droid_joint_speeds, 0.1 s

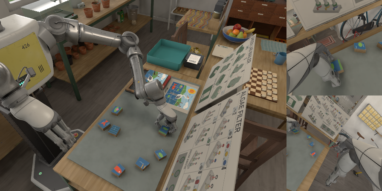R joints 72 66 -38 130 -108 101 -108, 487 -178 342, 0 0 -100, 100 0 0, 104, tips 9 -10 133, 25 112 135, 7 113 135, -11 113 131. L joints 52 53 -72 93 40 -40 74, 728 204 33, -1 -28 -96, -100 3 0, 30, tips 14 -19 122, 16 -82 124, 7 -47 80, -11 -44 71. Torso joints 777. Base. Camera 874 -339 835, -32 63 -70, 89 46 1

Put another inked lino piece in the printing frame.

[0.00, 0.00, 0.00, 0.00, 0.00, 0.00, 0.00, 0.00, 0.000, 0.000, 0.000, 0.000, 0.000, 0.000, 0.000, 0.000, 0.000, 0.000, 0.000, 0.000, -0.02, -0.02, 0.00, -0.04, -0.02, 0.02, -0.01, 0.71, 0.000, 0.000, 0.000, 0.000, 0.000, 0.000, 0.000, 0.000, 0.000, 0.000, 0.000, 0.000, 0.000, 0.000, 0.000, 0.00]
